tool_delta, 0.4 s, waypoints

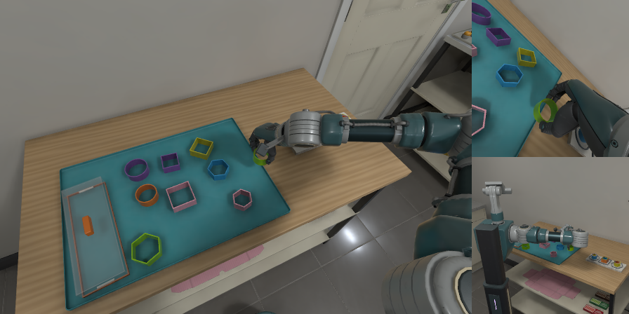R 98 592 455, 0 100 1, -54 0 84, 46, tips 15 15 125, 24 75 126, 7 76 125, -10 40 59, -21 40 53. Base. Camera 1493, 2 80 60, 100 -3 0

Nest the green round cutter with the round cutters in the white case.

R405510477500500508485t500513499i499494499m500493499r500501498l500501498 B500500500
